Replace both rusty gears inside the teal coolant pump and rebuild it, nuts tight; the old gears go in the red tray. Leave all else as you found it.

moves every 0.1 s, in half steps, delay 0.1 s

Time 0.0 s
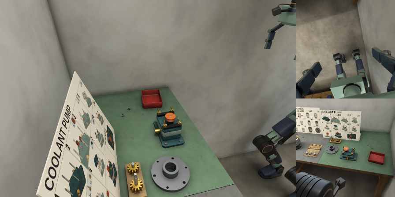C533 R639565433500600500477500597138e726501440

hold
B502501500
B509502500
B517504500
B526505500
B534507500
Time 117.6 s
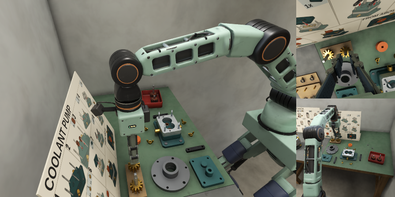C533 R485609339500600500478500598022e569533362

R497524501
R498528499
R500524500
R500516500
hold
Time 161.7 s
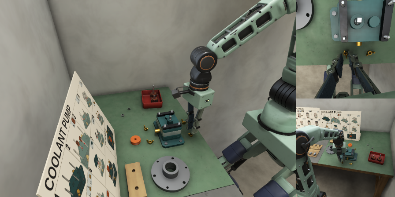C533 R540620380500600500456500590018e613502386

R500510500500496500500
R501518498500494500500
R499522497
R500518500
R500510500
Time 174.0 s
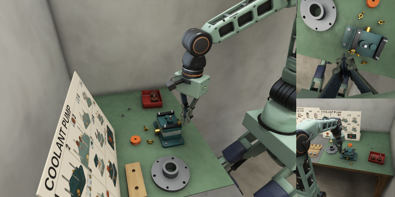C533 R530605372500600500430500571000e610503384

R456490527
R486474538499496502500
R517472547499494502500
R528482557500494500500
R535506544500494500500
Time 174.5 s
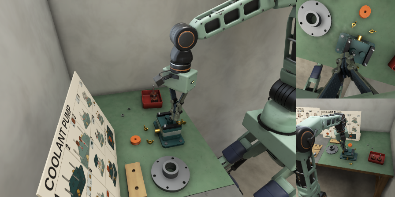C533 R522602377500600500427500568000e606504385

R542528513500494500500
R540528476500494500500
R527514448501494498500
R501502439503494499500
R471500445500496500500
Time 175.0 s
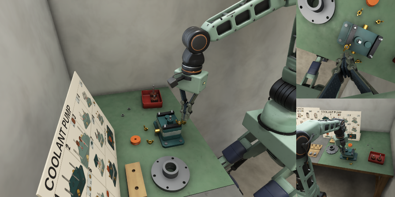C533 R532605378500600500423500564000e613502387

R449502465498494499500
R442502502500494500500
R456490527500496500500
R486474538499496502500
R510472531499496502500
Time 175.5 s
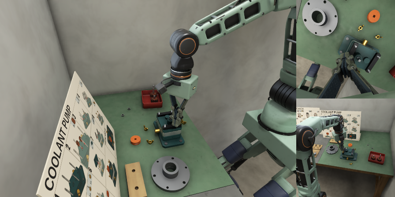C533 R521605373501600500420500560000e603505383

R509482516
hold
hold
hold
R514500526500496500500
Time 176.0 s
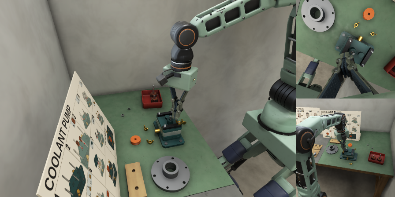C533 R523601377500600500419500558000e606504385

R527504548500494500500
R539516533500494500500
R542530496
R535524462500494500500
R519508441500494500500
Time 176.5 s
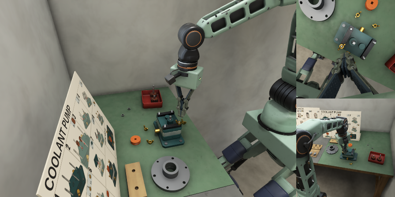C533 R530604383500600500417500555000e612503387

R486500440501494498500
R457498453501494498500
R448488486500494500500
R456474516499496502522
R488482534
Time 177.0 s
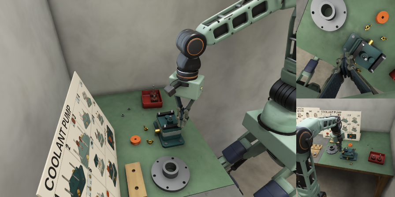C533 R525604371500600500413500550000e607504384

R518498532
R521502518
hold
hold
hold
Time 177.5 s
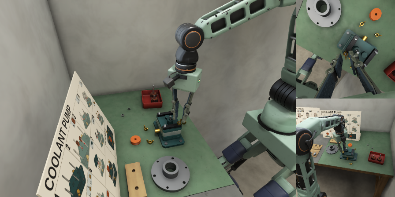C533 R526602377499600500413500550022e609503386

R502500501
hold
hold
hold
R500512500500522500500
R500522500500542500478
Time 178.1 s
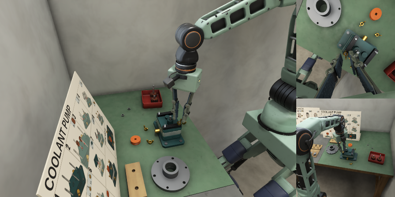C533 R526602377500600500413500550022e609503386

R500518500500532500500
R500506500500512500500
hold
R500500500500508500500
R500500500500546500500
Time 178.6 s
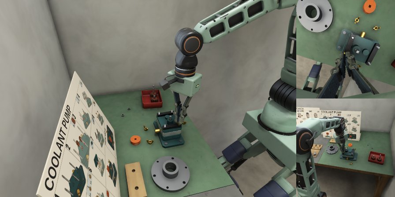C533 R526605377500600500425500567003e608504385

R500500500498586499500
R500500500498606499500
R500500500500610500500e501500485
R500500500500610500500
R500500500500610500500
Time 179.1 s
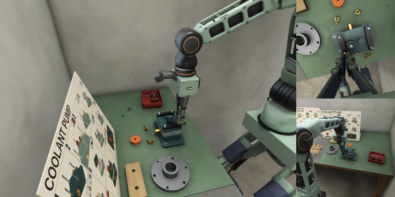C533 R526605377500600500491500600003e608504383

R500500500500610500500
R500500500500608500500
R500500500500590500500
R500500500500574500500
R500500500499568502500
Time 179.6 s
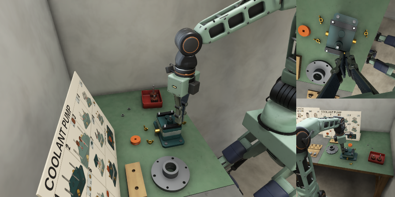C533 R526605377500600500577500564003e608504381

R500500500499566502500
R500500500500566500500
R500500500500566500500
R500500500500568500500
R500500500500564500500
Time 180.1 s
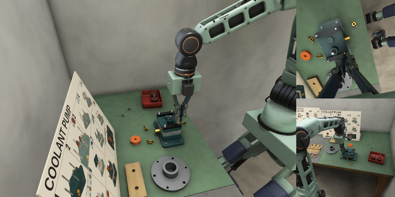C533 R526606377500600500600500510003e608504380

R500500500500544500500
hold
hold
hold
R500500500500532500500
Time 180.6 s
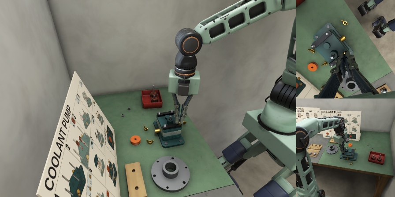C533 R526605377500600500598500482003e608504380

R500500500500556500500
R502500501500544500500
hold
R502500501500510500500
hold
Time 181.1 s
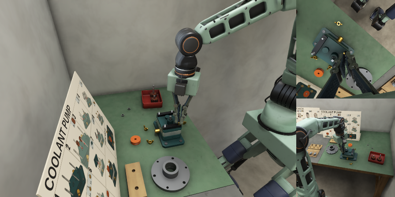C533 R526605377500600501591501459004e608504379

hold
R502500501498506499512
hold
R500500500500506500500
hold
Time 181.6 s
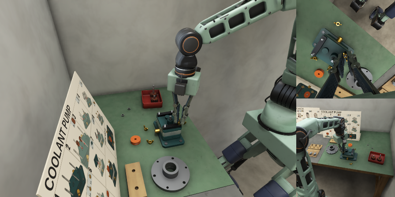C533 R526605377500600500590500457017e608504379

hold
hold
R500488500
R497470501500496500500
R492438504500476500500
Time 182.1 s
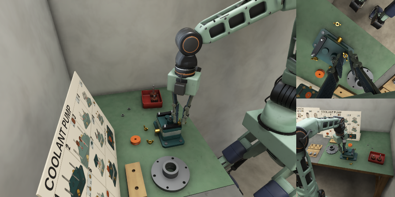C533 R526605377500600500590500456018e608504379

R480418510500454500500
R445446523500446500500
R411492534501442498500
R397540539501442498500
R398568540500442500500
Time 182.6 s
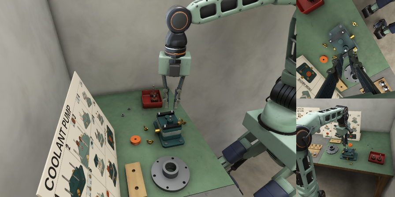C533 R515591381500600500600500493018e601506379

R415590535499444502500
R433600527499444502500
R458594517501444503500
R480580508501448503500
R496546501499468502500
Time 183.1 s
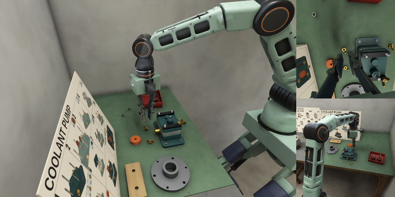C533 R495612389501600500591499541018e578520379

R499514502499488502500
hold
hold
R498510499
R498520499
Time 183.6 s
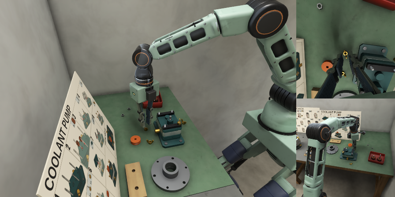C533 R494620390500600500581500558018e576521380

R500522500
R500518500
R500510500
hold
hold
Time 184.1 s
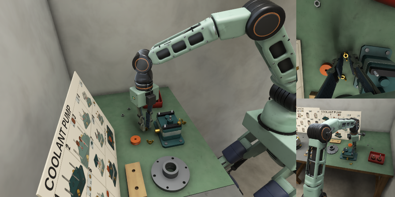C533 R493624390500600500581500558018e575522380

R500500500500500500482
hold
hold
hold
hold
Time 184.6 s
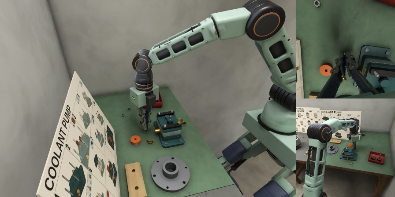C533 R493624390500600500581500558003e575522380

hold
hold
hold
R500494500
R500484500
R502450501500498500500
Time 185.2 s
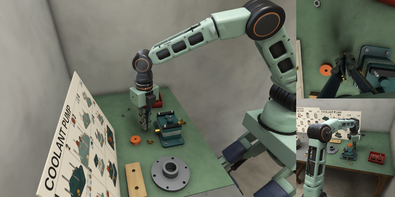C533 R493624390500600500581500558003e575522380

R509416503500494500500
R531394507500492500500
R553396513500492500500
R563442514500492500500
R559492513501494498500
